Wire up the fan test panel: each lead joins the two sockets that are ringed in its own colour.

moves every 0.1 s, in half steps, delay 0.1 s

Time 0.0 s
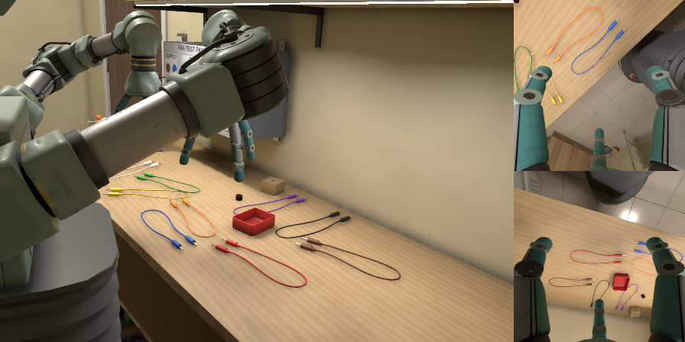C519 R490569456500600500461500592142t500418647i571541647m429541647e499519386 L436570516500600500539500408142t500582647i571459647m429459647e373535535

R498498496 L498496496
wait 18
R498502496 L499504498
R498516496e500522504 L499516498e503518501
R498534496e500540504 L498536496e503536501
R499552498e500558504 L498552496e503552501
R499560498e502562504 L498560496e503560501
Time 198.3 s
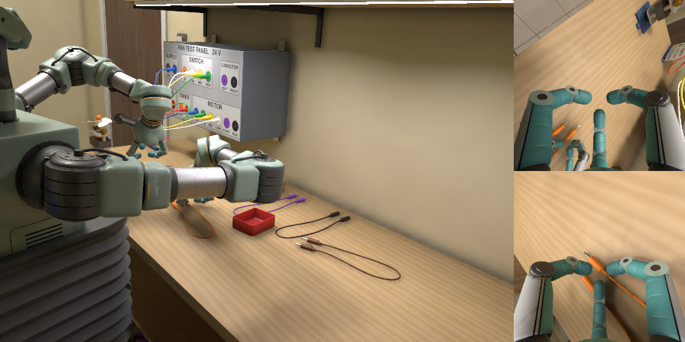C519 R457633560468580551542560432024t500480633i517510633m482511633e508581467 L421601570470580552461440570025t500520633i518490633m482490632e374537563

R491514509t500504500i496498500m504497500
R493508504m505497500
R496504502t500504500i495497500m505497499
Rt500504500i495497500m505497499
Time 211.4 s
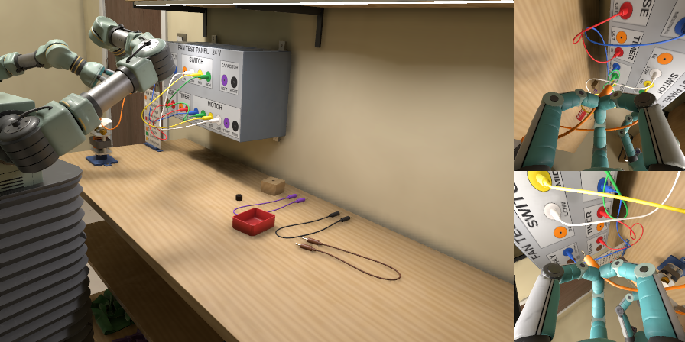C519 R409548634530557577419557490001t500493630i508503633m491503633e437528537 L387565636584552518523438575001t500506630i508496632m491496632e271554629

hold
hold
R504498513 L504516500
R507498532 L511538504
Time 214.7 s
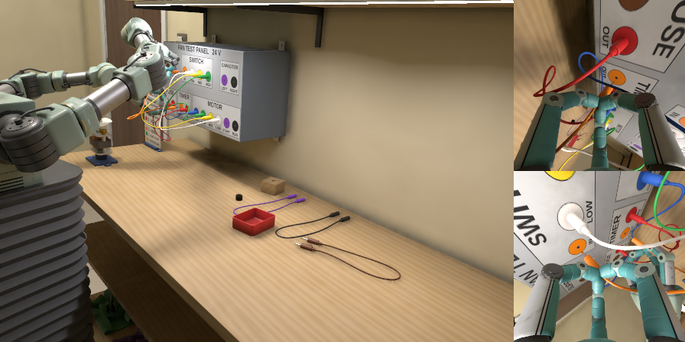C519 R425548657529557577419557488001t500493630i508503633m491503633e430537548 L420583664584550521519436575001t500506630i508496632m491496632e303564634

R510498506 L513498505
R506498508 L513498503
R508498507 L513498503
R512496505 L512496505
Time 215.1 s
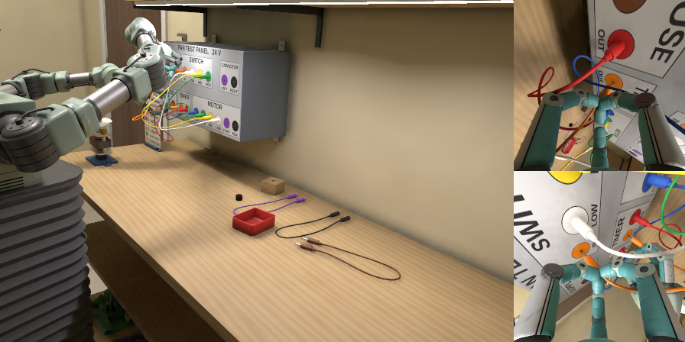C519 R427548659528557577419557488001t500493630i508503633m491503633e429537549 L423583665584549523518436574001t500506630i508496632m491496632e306564634

R512496501
Lm514507489
L505498502
hold
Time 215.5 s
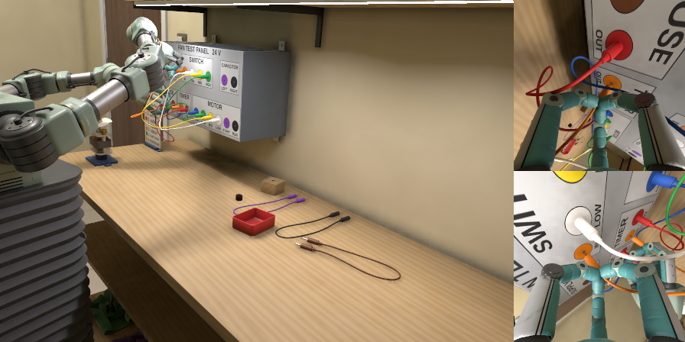C519 R428548660528557577419557487001t500493630i508504633m491503633e428537550 L424583666584549523518436574001t500506630i508495632m491495632e307564634

hold
hold
hold
R509498500 L507498501
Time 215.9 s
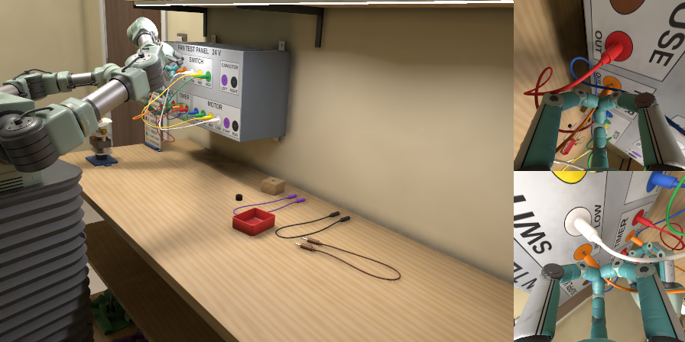C519 R428548660528557577419557487001t500494630i508504633m491504633e428538550 L424583666584549523517436575001t500506630i508496633m491495632e308564634

R515500504 L511498504
R519500506 L517498507
R524502508 L519498511
R523500511t500506497i485492488m515493488 L522498514
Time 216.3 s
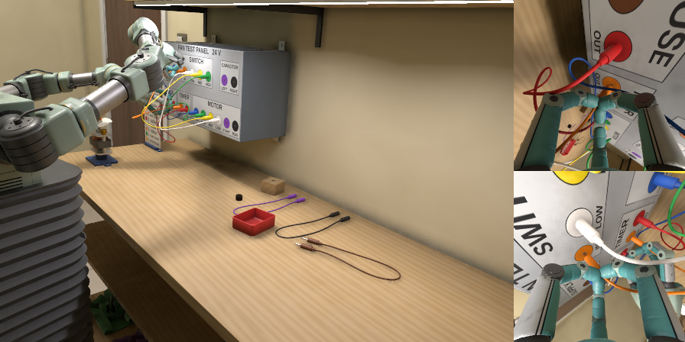C519 R429548660528557577419557487001t500494629i508504633m491504633e428538550 L425583667584549523518436574001t500506630i508495632m491495632e309564633

R525500510 L523498515
R526502512 L523498515
R528504511 L523500515
R528504511m515491488
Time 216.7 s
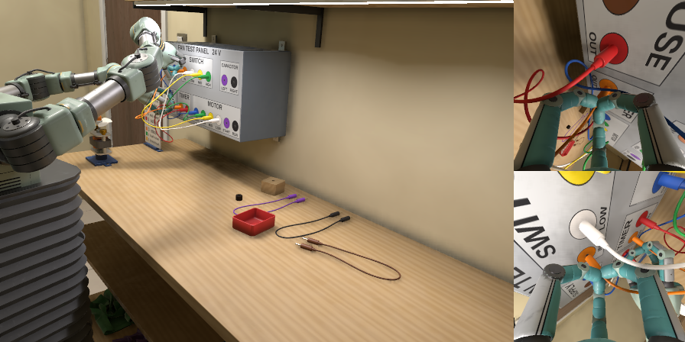C519 R430547661527557577419557487001t500495629i508506633m491505633e426539551 L426582668584549523518436574001t500504629i509494633m491494633e312564633

hold
hold
R524504508500502500500
hold
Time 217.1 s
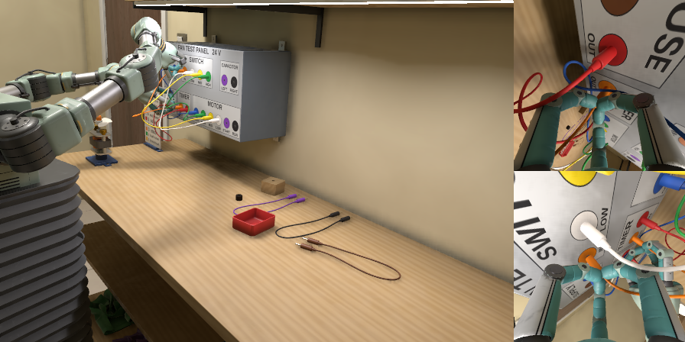C519 R430547662527557577418556487001t500496629i508507633m491506633e426539552 L427582668584550523518436575002t500504628i509493632m491493632e313564633

hold
hold
hold
hold
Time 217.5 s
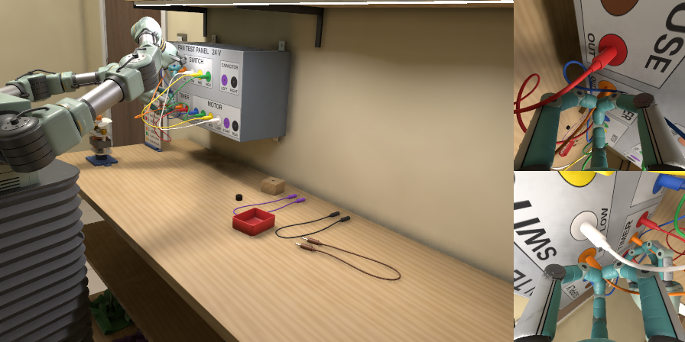C519 R430547662527558577418556487001t500496629i508507633m491506633e426539552 L427582668584550523518436575002t500504628i509493632m491493632e313564633

R520504504
R514504497
R510504493 L518500509
R505504493
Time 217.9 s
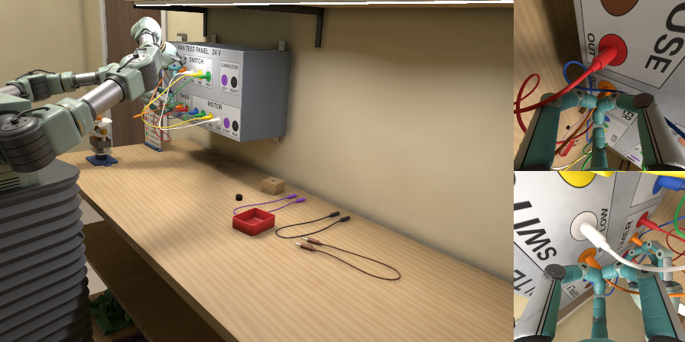C519 R430548661527558577418556487001t500496629i508506633m491505633e426539552 L427582668584550523518436575002t500504628i509493632m490493632e313564633

R507502496
R513502503
R516500505
R520500508
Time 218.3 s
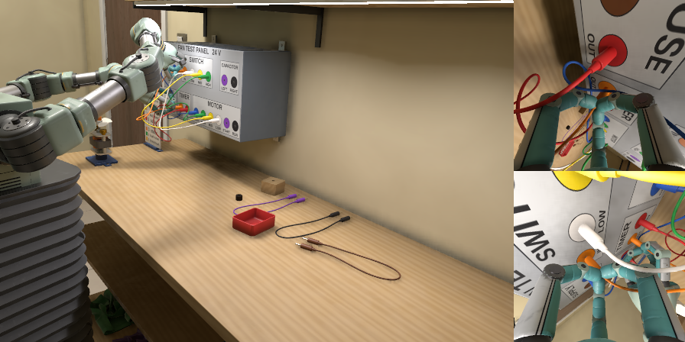C519 R430548661528557577418557487001t500495629i508505633m491505634e427539551 L427582669584550522518436575002t500503628i509493632m490492631e313564633

R525500510
R528502511
R529502513
R530504512
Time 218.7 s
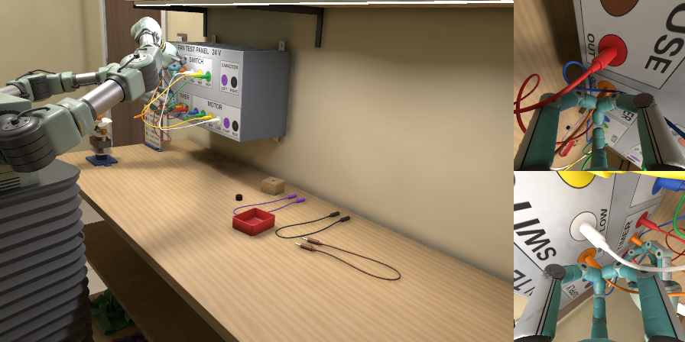C519 R430548661527558577418556487001t500496629i508506633m491505634e426539552 L427582669584550523518436575002t500503628i509493632m490493632e313564633

hold
hold
hold
hold
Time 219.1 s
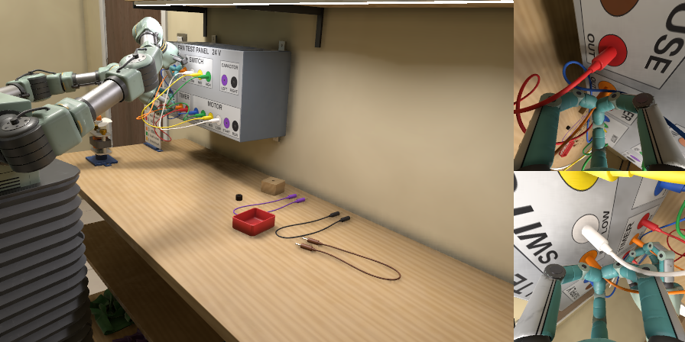C519 R431548662527558577418556487001t500496629i508506633m491506633e425539552 L427582669584550523518436575002t500503628i509493632m490493632e313564633

hold
hold
hold
Lm514510490
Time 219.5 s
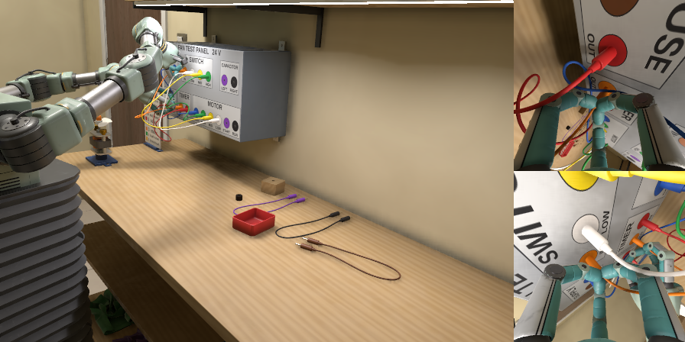C519 R431548662527558577418556487001t500496629i508506633m491506633e425539552 L427582669584550523518436575002t500503628i509493632m490493632e313564633

R517502503t500502498i487491490m513492490 L511500504t500498499i488509491m511509492
R510502497t500495501i496496495m504497495 L506500499t500506502i497504496m503504496
R507502496t500487503i506502498m495503498 L503500496t500514505i506499500m495499500
R506502495t500485504i509504500m492505500 Lt500515505i509496501m492497501
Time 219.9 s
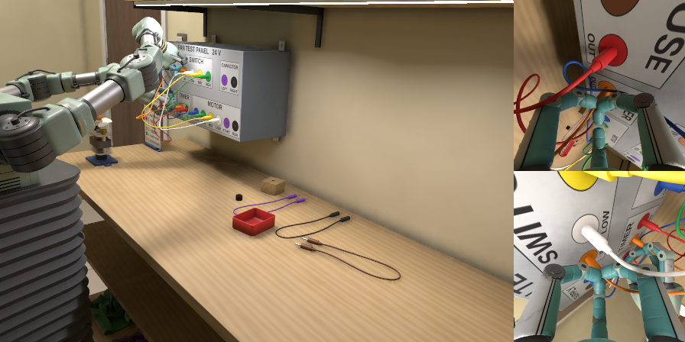C519 R431548662527558577418556487001t500494629i508506633m491505633e426539552 L427583668584549523518436575002t500505628i509494632m490493631e313564633

R503500492t500486504i510505501m491505500 L500498496t500515505i510495502m491496502
Rt500494501i506503501m493504501 Lt500507502i505497502m494497502
R497490486t500495502i502501501m497501501 L489490492t500502500i501499501m498499501
R497486481m500500501 L484486490t500499500
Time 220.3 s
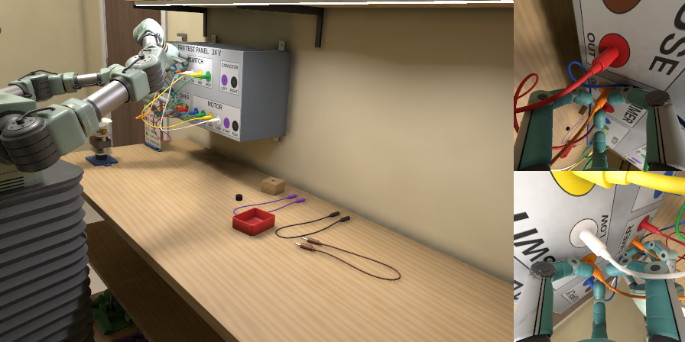C519 R432549662528558577418556487023t500482631i517510632m482511632e427538551 L428583669584549523518436574025t500521633i518490633m482490632e312564633

R492478470 L474480488m501500500
R487470460t500501500 L461472484e463482503
R474450444 L438460479
R462436432 L419452471
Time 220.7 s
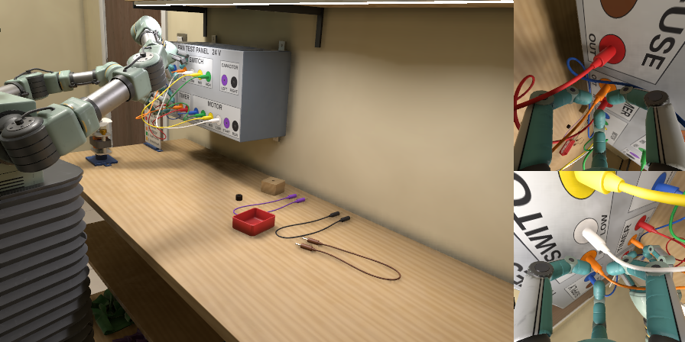C519 R431546658528557577418557488026t500479633i518510633m482511633e430536548 L424581668584549523517435574024t500520633i517490633m482490633e307563634

R447418428 L401444462
R435410427 L388444455
R427408429 L385448448
R418416429 L383452444
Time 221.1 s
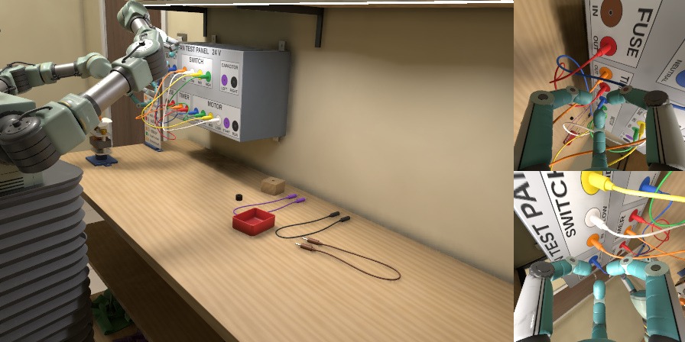C519 R423534648528557577418557488025t500480633i518510633m482511633e431527542 L408573663584549523517435574024t500520633i517490633m482490633e291558633

R409442424 L384458437
R401470422 L388464435
R409498424 L398470439
R422514436 L415478446e421496472
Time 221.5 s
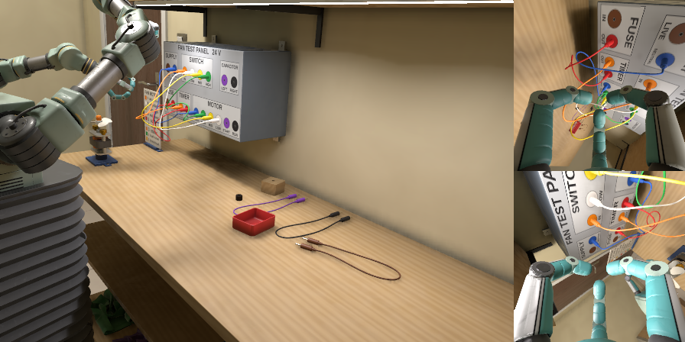C519 R408523636528557577418557488025t500480633i518510633m482511633e427517536 L388565653584549524517435574024t500520633i517490633m482490633e272556630

R443520452 L437482458
R462516468 L458488469
R480510481 L477492480
hold
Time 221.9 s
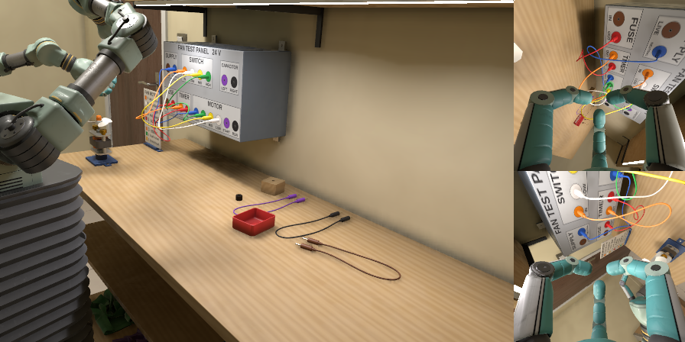C519 R396526627528557577419557488025t500480633i518510633m482511633e427514534 L376562646584549523517435574024t500520633i517490633m482490633e260556626

hold
hold
hold
hold
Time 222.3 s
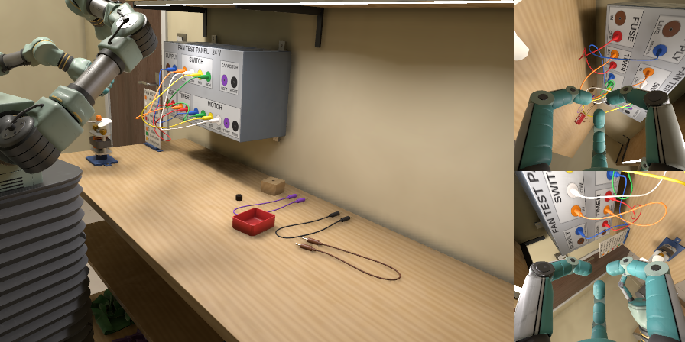C519 R395527626528558577418556488025t500480633i518510633m482511633e427514533 L374562645584549523517436574024t500520633i517490633m482490633e259556625

hold
B499495500
B496485500
B492470501
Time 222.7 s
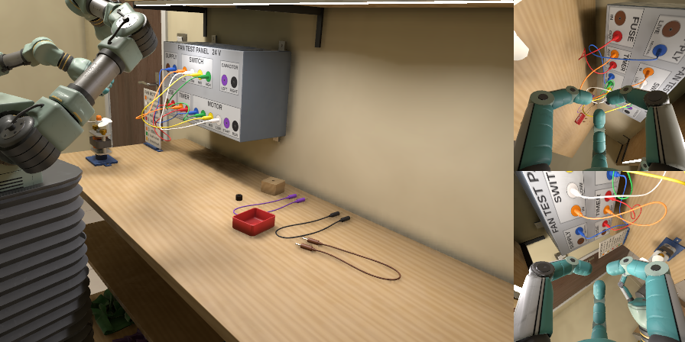C519 R395527626528558577418557487025t500480633i518510633m482511633e427514533 L374562645584549523517436574024t500520633i517490633m482490633e259556625

B488457501
B486447501
R507494488 B484441501
B484438501
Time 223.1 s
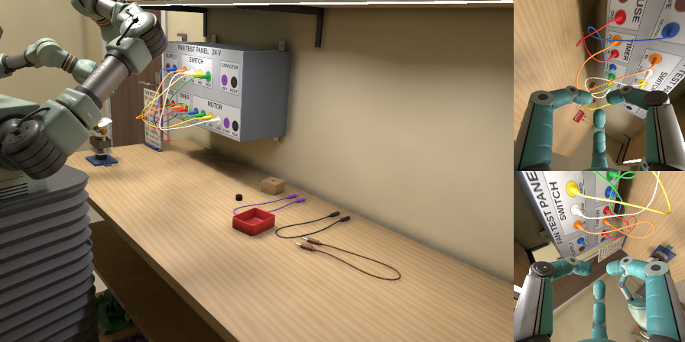C519 R406527613528558577418556487025t500480633i518510633m482511633e438513520 L385562631584549523517435574024t500520633i517490633m482490633e270555612

B485440501
B486447501
B488456501
B491468501
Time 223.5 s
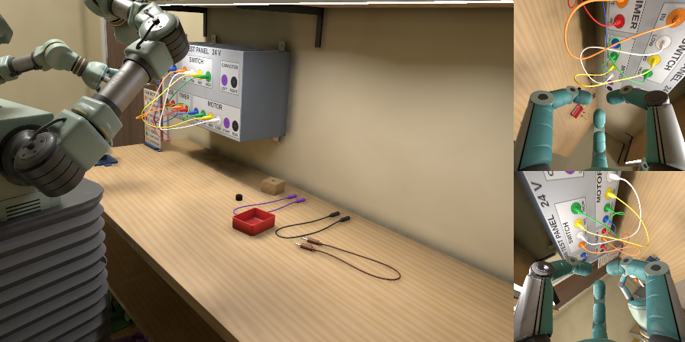C519 R421526593527557577418556487025t500480633i518510633m482511633e452513501 L400562612584549524517435574024t500520633i517490633m482490633e284556592

B496482501
hold
hold
hold
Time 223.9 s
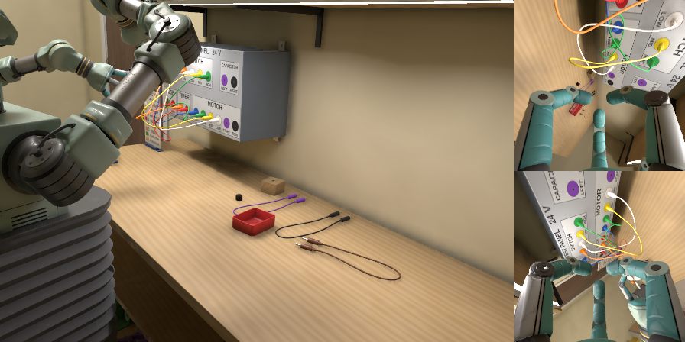C519 R427526585527557577418556487025t500480633i518510633m482511633e458514494 L406562604584549524517435574024t500520633i517490633m482490633e290556584

hold
hold
hold
hold
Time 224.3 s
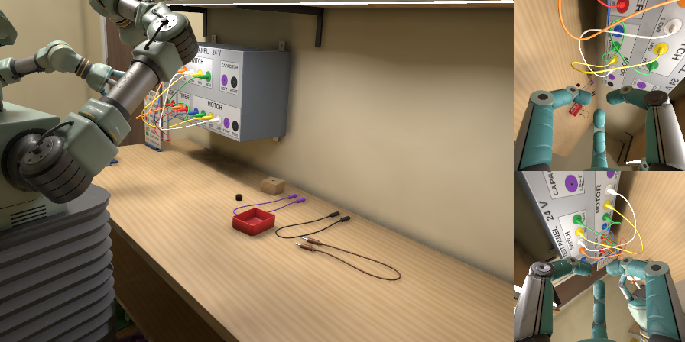C519 R426527587527558577419557487025t500480633i518510633m482511633e458513494 L405562605584549524517436575024t500520633i517490633m482490633e290556585

hold
hold
hold
hold
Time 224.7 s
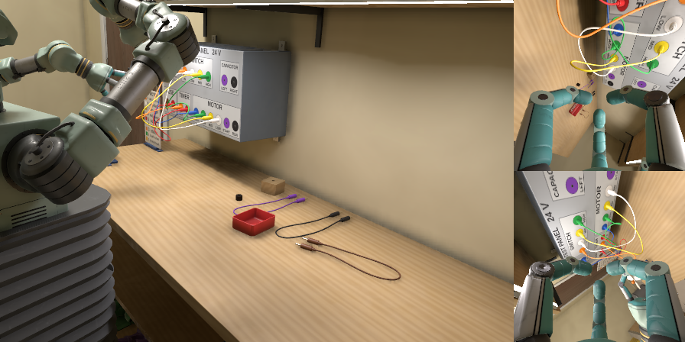C519 R426527587527558577419556487025t500480633i518510633m482511633e458514494 L405562605584549524517436575024t500520633i517490633m482490633e290556585

hold
R516510492
R531524491499500498500
R556542488496502496500
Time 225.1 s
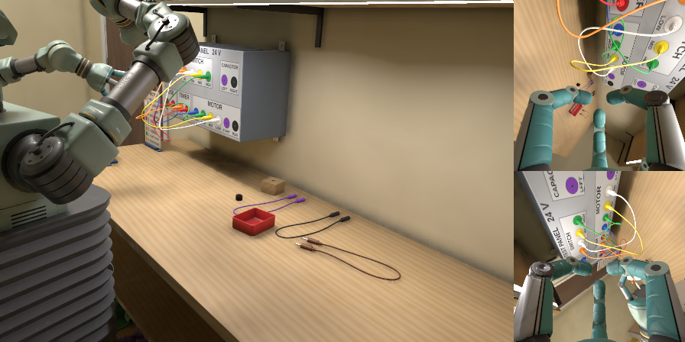C519 R426527586527557577419556487025t500480633i518510633m482511633e458514494 L405562605584549524517435575024t500520633i517490633m482490633e290556585

R573554484493502495500 L501498497
R589566481492502493500
R597576479489502492500
R603580478488502488500
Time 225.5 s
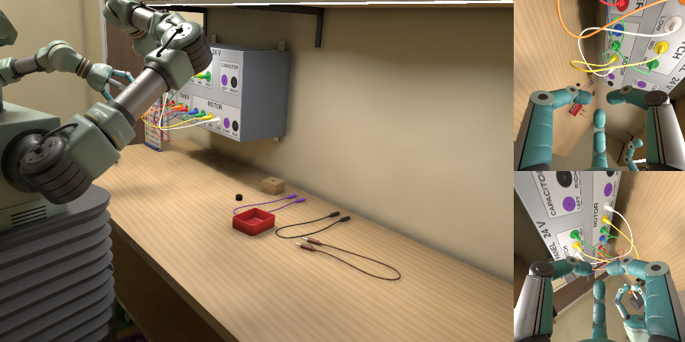C519 R437536584530559575420558486025t500480633i518510633m482511633e467518491 L405562605584549524517436575024t500520633i517490633m482490633e290556585

R605582477485502487500
R605580477485502487500
R603580478483502488500
R603582478483502488500
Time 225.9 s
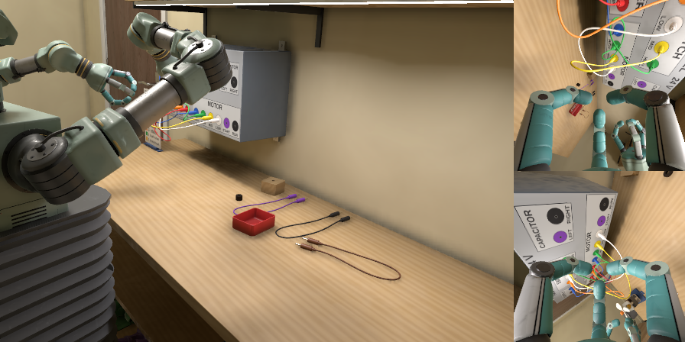C519 R455550581535563570424562482025t500480633i518510633m482511633e478526486 L405562605584549524517435575024t500520633i517490633m482490633e290556584

R603580478480502487500
R605582477480502487500
R605580477479502488500
R605582477479502490500
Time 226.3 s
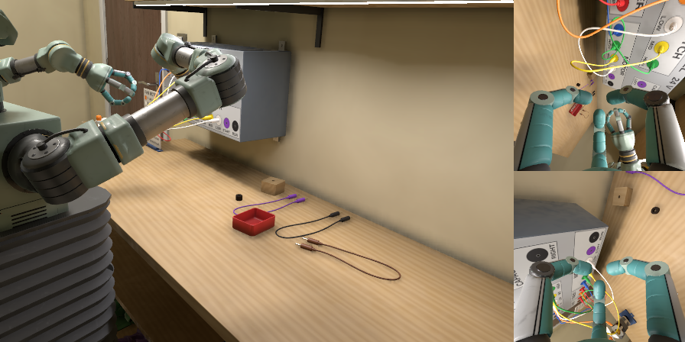C519 R473564578540567562428565475025t500480633i518510633m482511633e486533481 L405562605584549524517435575024t500520633i517490633m482490633e289556584

R604580480479502490500
R604580480480500492500
R606580479480500492500
R605580477481500494500
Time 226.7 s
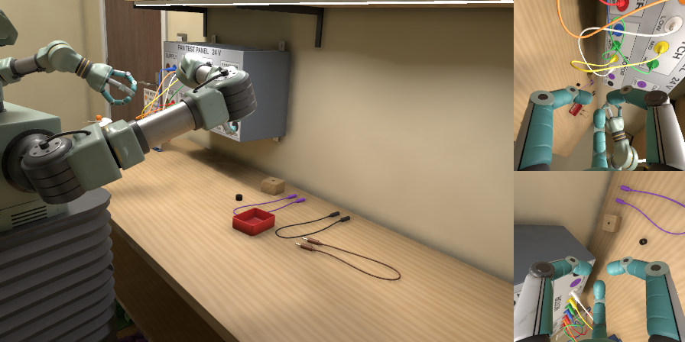C519 R491578574544572553432566468025t500480633i518510633m482511633e491540477 L405562605584549524517435575024t500520633i517490633m482490633e289556584

R605582477481500494500
R603582478482500495500
R604584480484500495500
R601586483485500496500
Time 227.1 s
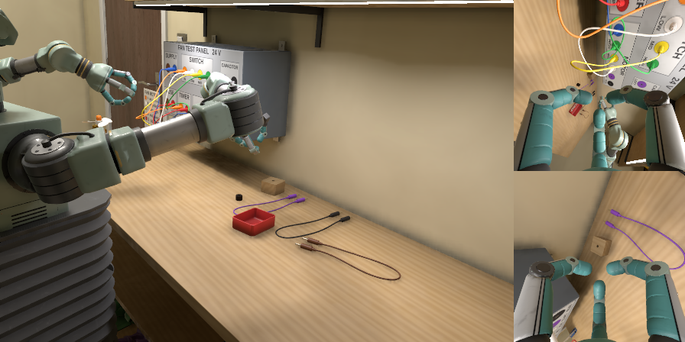C519 R508593571547576545434564460025t500480633i518510633m482511633e495548475 L405562605584549524517435575024t500520633i517490633m482490633e289556584

R598590487487500495500
R590594493487498497500
R581596498490498498500
R564590504
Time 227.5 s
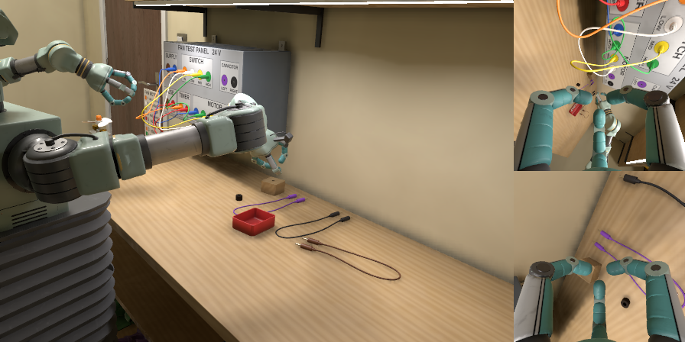C519 R525608569548579538435561455025t500480633i518510633m482511633e497557475 L405562605584549524517435575024t500520633i517490633m482490633e289556584

R546578508497500499500
R528558511
R516540510
R507520505
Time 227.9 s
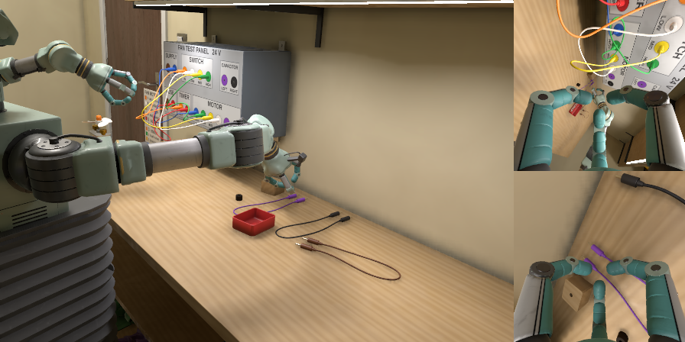C519 R535623570548580536436560452025t500480633i518510633m482511633e497567479 L405562605584549524517435575024t500520633i517490633m482490633e289556584

hold
hold
hold
hold
hold
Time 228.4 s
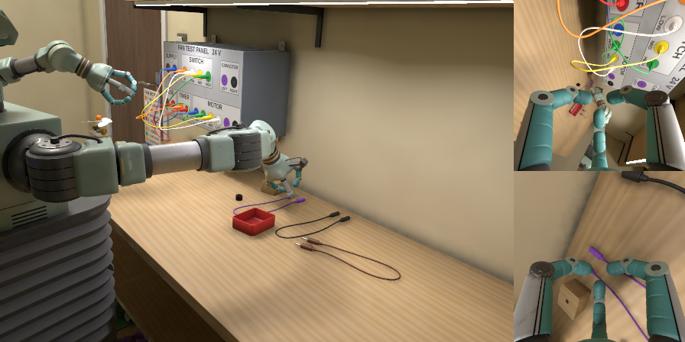C519 R536626571548580536436560452025t500480633i518510633m482511633e496569480 L405562605584549524517435575024t500520633i517490633m482490633e289556584

hold
R499496498
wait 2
R510508502
R521520503500498500500
R532534506500496500500
R536540509500494500500
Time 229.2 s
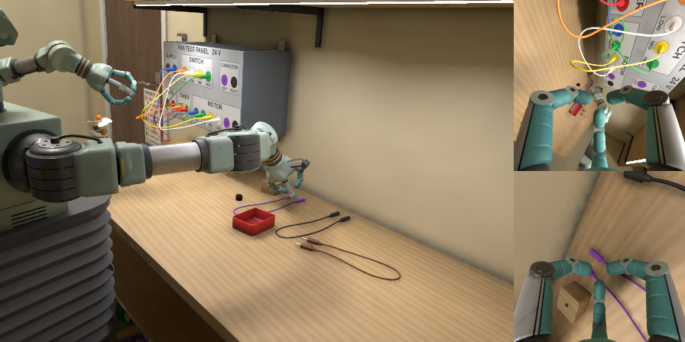C519 R538628572548580536436560452025t500480633i518510633m482511633e496570481 L405562605584549524517435575024t500520633i517490633m482490633e289556584

R529536510
R522530509
R515520508
R511516504t500504500i496498500m504498500
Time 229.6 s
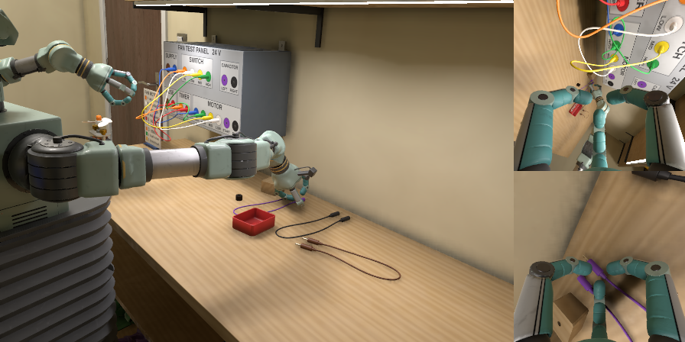C519 R543634574547580537437560450025t500480633i518510633m482511633e494575484 L405562605584549524517436575024t500520633i517490633m482490633e289556584

R505508502t500505500i495497500m505497500
Rt500505500i495497500
Rt500504500i495497500m505497500
Rt500504500i495497500m505497500
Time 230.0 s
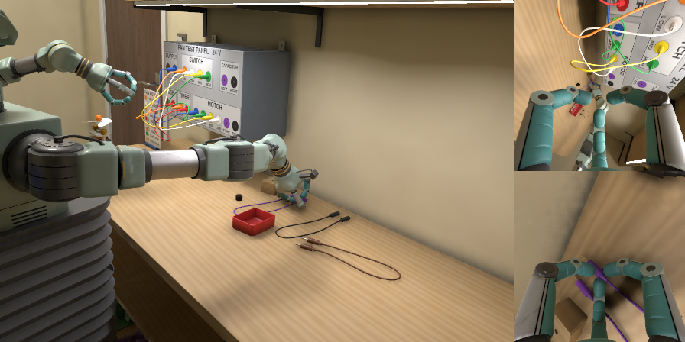C519 R544636575547580538437560450014t500485633i513507633m486508633e492577486 L405562605584549524517435575024t500520633i517490633m482490633e289556584

Rt500504500i495497500m505497500
Rt500505499i495497499m505497499
Rt500503497i494497495m506497495
hold
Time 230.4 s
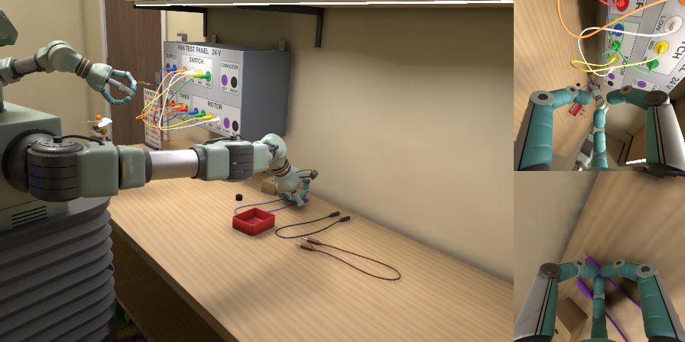C519 R544636575547580538437560451006t500489633i509505634m490505634e492577486 L405562605584549524517435575024t500520633i517490633m482490633e289556584

R499494498i494498495
R498486496i494498494m506498495
R498474496t500501501i493497495m507498495
R498464496i492497494
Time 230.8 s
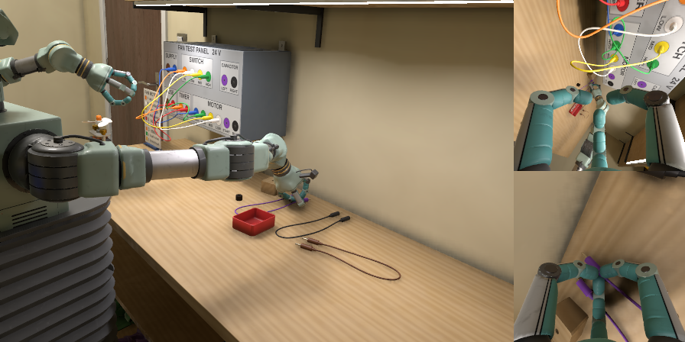C519 R544635575547580538437560450005t500490630i509504632m490505632e492577486 L405562605584549524517436575024t500520633i517490633m482490633e289556584

R497448495t500502499m508497494
R490434494t500504498i491496494m509496494
R465420484502498499500t500504498m510496494
R438412473t500504498i489496493m510496493
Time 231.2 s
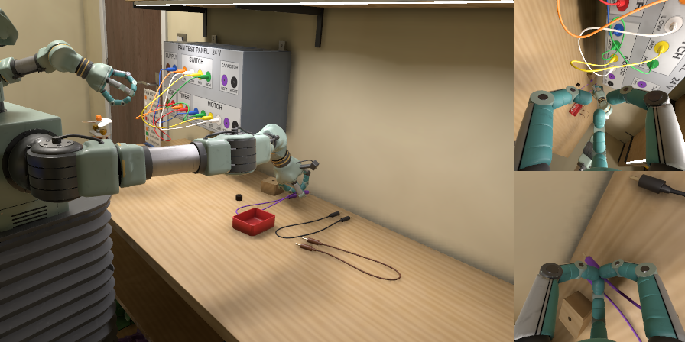C519 R543627574547580538437560451002t500492630i509503632m491504632e493573485 L405562605584549524517436575024t500520633i517490633m482490633e289556584

R413416458502498499500t500504498i488495492m511495492e526432440
R396424453502496499500t500505497i487495491m512495491e522434440
R386434449504496500500i487494490m513494490
R381440449504496500500t500506497i486494489m514494490
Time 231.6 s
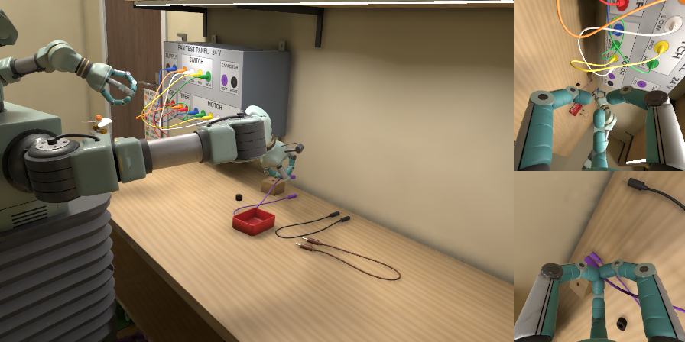C519 R529613568547579540439562450002t500493630i508503633m491503632e498562476 L405562605584549524517435574024t500520633i517490633m482490633e289556584

R379446448504496500500m514494489
R379446448504496500500
R378448447504496500500
R378446447506496499500
